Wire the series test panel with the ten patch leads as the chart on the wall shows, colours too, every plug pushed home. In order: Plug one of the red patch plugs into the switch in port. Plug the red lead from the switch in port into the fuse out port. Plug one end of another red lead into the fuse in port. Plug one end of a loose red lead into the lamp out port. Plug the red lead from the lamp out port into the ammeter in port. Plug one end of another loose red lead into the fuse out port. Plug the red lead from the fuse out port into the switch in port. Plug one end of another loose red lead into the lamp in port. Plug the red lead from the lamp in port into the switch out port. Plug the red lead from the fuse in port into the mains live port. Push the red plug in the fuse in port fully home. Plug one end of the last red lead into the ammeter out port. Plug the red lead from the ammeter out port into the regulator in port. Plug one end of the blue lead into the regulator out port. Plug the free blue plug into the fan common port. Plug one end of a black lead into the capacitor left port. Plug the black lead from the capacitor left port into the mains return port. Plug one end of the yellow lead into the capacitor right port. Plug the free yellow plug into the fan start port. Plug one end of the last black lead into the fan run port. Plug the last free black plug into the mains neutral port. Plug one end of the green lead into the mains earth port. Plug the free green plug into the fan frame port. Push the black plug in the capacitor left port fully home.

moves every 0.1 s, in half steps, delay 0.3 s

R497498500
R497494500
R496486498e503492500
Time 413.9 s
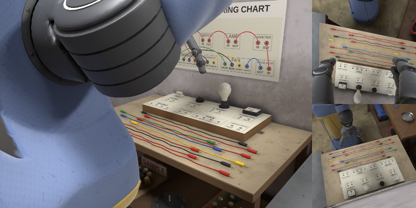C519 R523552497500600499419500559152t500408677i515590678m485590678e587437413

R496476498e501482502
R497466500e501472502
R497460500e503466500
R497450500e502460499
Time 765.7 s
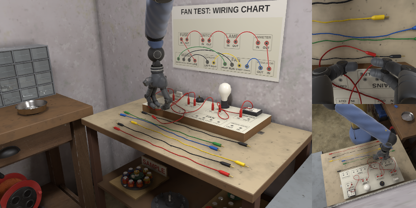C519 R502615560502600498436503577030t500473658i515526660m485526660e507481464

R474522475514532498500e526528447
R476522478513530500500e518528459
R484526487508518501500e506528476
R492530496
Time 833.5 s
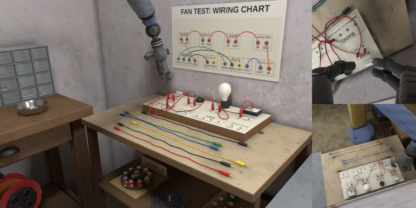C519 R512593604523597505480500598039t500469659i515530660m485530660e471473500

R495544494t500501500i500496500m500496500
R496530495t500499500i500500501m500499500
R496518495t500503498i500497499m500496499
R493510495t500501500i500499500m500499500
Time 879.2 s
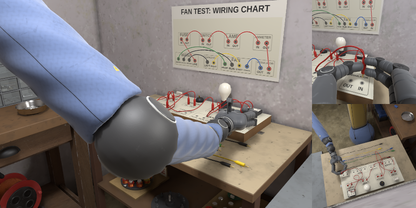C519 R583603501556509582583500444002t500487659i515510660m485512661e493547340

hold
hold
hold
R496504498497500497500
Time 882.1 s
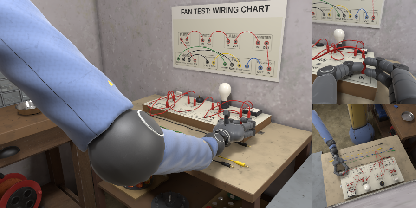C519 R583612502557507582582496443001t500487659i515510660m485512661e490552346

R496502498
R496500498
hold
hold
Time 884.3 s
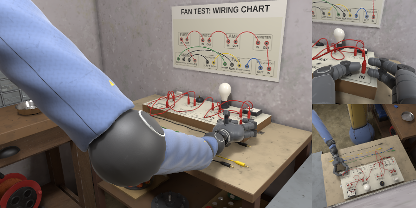C519 R582612501558508581582496443016t500481659i515519660m485520660e490552344

R467442455483500511500e532424423
R466432471479490512500t500493500i500506500m500505499e546402430
R462436498484474506500t500497500e548406457
R458450525487460500500e548420483
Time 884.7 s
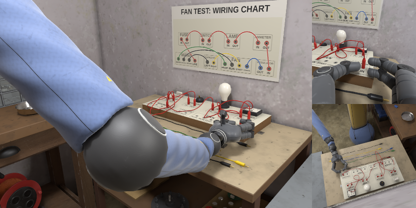C519 R576607493558513581582496442021t500478659i515521660m485522661e493541330

R450462547487446497500i500501500m500501500
R444468560486440496500
R442470564486440493500
R440474566489442491500
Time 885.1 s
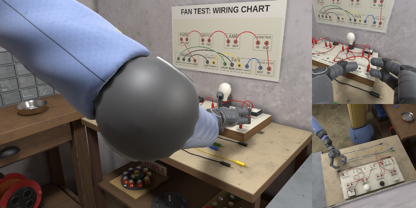C519 R567596495539525589592492462030t500473659i515525660m485525660e504524325

R440474566493446488500
R439476564493450488500
R436476567493452485500
R436476567494452484500
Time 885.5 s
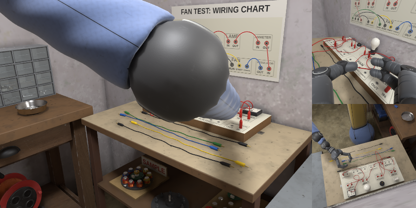C519 R554591509501531595599484504030t500473659i515526660m485526660e511519335

R435478565495454481500
R433480567496456480500
R430480566495456478500
R426480567495454475500e531468615
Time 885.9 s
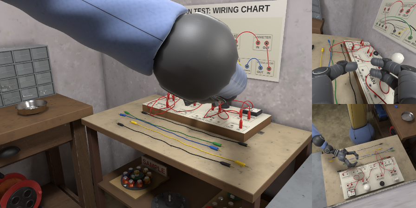C519 R539587523472536589588473538030t500473659i515526660m485526660e518517353

R423484567494454474500e529462625
R420486567494454471500e522460625
R418488567494452468500e517456635
R418494564493454467500e511452637
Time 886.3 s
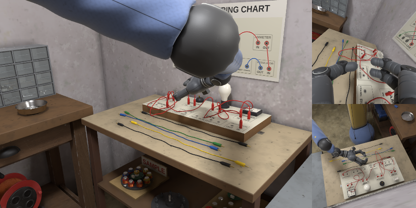C519 R523585537452545575565461565030t500473659i515526660m485526660e524512375

R416498562493454464500
R417502559492452462500
R416506555491454461500
R416512552491454458500
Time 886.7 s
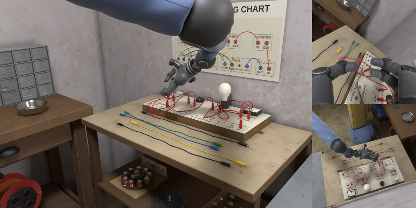C519 R505585551441560555528452583030t500473659i515526660m485526660e526502403

R416520547490454457500
R419524544488456455500e458444645
R423532539487456453500
R426538533489458452500
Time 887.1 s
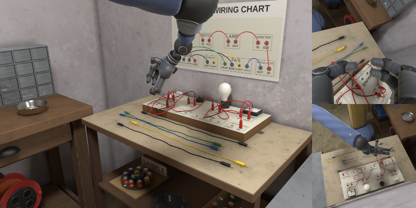C519 R488588562447579531483454587030t500473659i515526660m485526660e521492432

R431548527489460452500
R436554523487462451500
R446554519490468457500
R458552512492476465500
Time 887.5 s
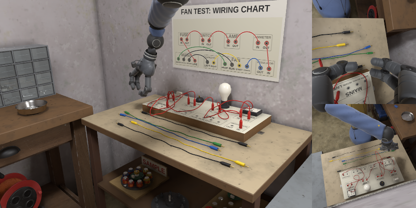C519 R472597569470595510443474578030t500473659i515526660m485526660e509483460

R471544506495482475500e445506559
R481532503498490486500
R492520499499496493500
R494510500
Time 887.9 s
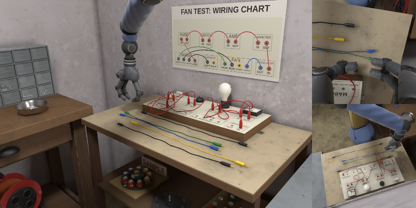C519 R463610573497600499422499563030t500473659i515526660m485526660e495482478

R494504500
R494502500500498500500
hold
hold
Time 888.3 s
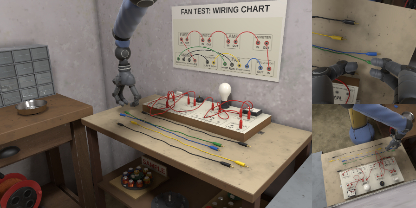C519 R462614573502600498420503560030t500473659i515526660m485526660e492483480

hold
hold
hold
R499498498
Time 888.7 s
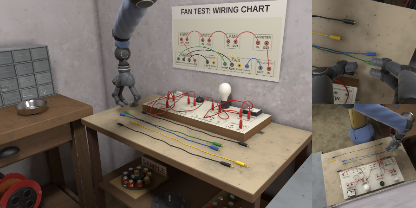C519 R462615573502600498419503559030t500473659i515526660m485526660e492483481

hold
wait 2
R487516485499496498500
R480536470499490498500
R485540479
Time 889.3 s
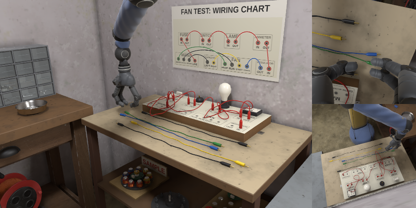C519 R462615573502600498419503559030t500473659i515526660m485526660e492484480

R495534494
R497526500
R499518498
R497510500
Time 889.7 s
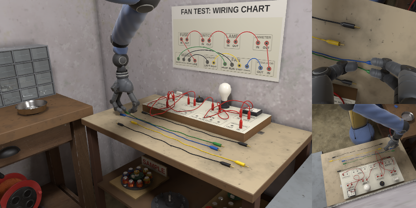C519 R460623569503600498417503556030t500473659i515526660m485526660e492488480

R496504498
R496500495
R492498491
R487498485
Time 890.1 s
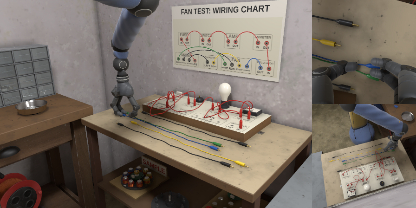C519 R459626569503600498417503556030t500473659i515526660m485526660e491491480

R482498479e506500492
R481498474e508498491
R481496477
R487494485
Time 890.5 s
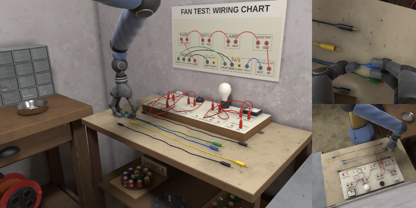C519 R458627566503600498417503556030t500473659i515526660m485526660e492491478

R495486494
R497470500
R496458498500496500500t500501500
R486454493503480500500i500499500m500499500
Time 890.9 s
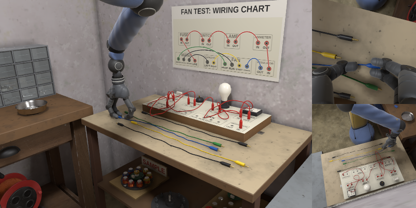C519 R455626562503600498417503556030t500473659i515526660m485526660e494490477

R475456489506462500500
R473462489504450499500
R474472493502442496500e501460510
R477480501500438494500
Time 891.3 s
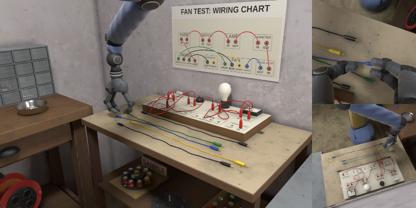C519 R453616561503600501409502542029t500474659i515525660m485525660e498483474

R483486504499440496500
R490490506499440498500
R494494508499438498500
R499496508498440501500e490476516
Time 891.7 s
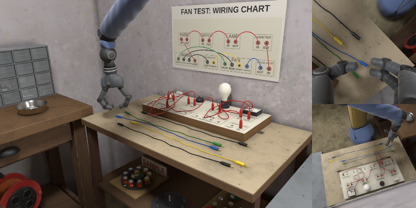C519 R448612561505600504400505497028t500474659i515525660m485525660e497475477

R502500509500440503500
R506504510501440504500
R509506511501444507500
R509508508502452509500
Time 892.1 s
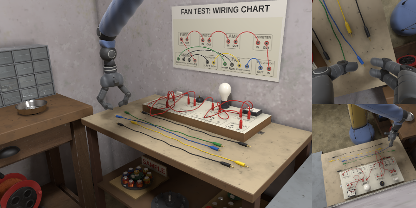C519 R448612563502600505413504451028t500474659i515525660m485525660e496469479

R508508504504462507500
R507506502504474505500
R503504500504482505500
R499504498501490504500
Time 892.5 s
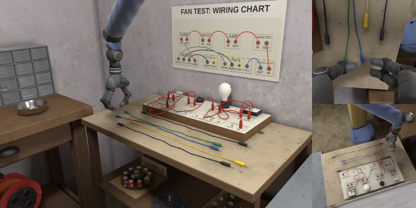C519 R451614565494600505437500423028t500474659i515525660m485525660e497468479

R500502500501496502500
R497500500500498500500
R497500500500498500500
hold
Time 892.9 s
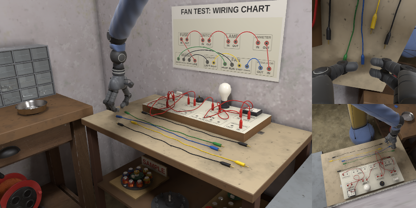C519 R451615565491599506444500417028t500474659i515525660m485525660e498468477

hold
hold
R497518503500496500500t500504500i500495500m500495500e489514509
R498538504500492500500e482522515
R497538503500494500500t500504500i500495500e483526514
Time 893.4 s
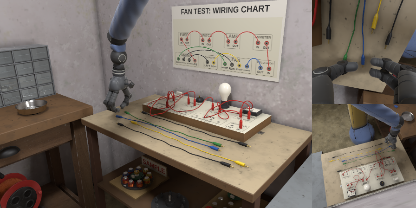C519 R452616565491599506445500417028t500474659i515525660m485525660e498469477

R498528501t500503500i500495500m500495500e491526505
R497520500t500503500
R497514497t500503500
R497512497t500500499
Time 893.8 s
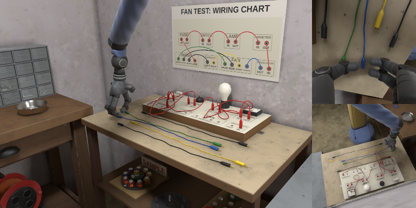C519 R451623566490599505448499414020t500478659i515520660m485520660e495473480

R497510500t500504497i500495498m500495498
Rt500501500i500499500m500499500
Rt500505498i500497499m500496498
Rt500507497i500495498m500495497
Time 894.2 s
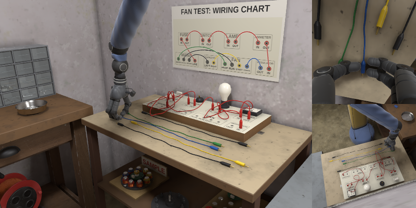C519 R451627565490599505448500414014t500480658i515517659m485517660e495475480

R498500501t500512493i500490496m500490495
Rt500512493i500489495m500489495
Rt500513493i500490496m500489495
Rt500514493i500490496m500488495
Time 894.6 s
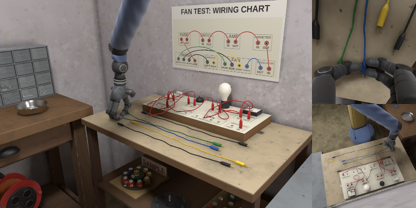C519 R451627566490599505448500414005t500485656i515512658m485513658e494476480

Rt500514492i500490496
Rt500514492i500489495m500487494
Rt500515491i500488495m500486494
hold
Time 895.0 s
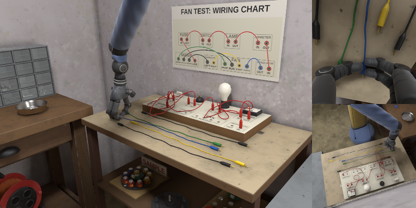C519 R452627566490599506448500414003t500486657i515510658m485512658e494476480

hold
R497494500
R497486500
R497476500t500517490i500488493m500485493
R496466495502502499500
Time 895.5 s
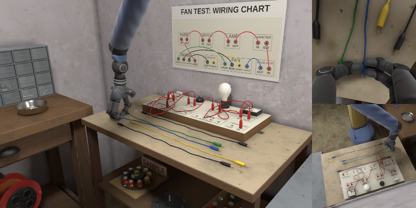C519 R452627566490599506448500414002t500486658i515510659m485512659e495475480

R497456481505516493500
R500450463511534488500t500517489i500487493
R505456446517548486500e547482447
R510466437520556486500
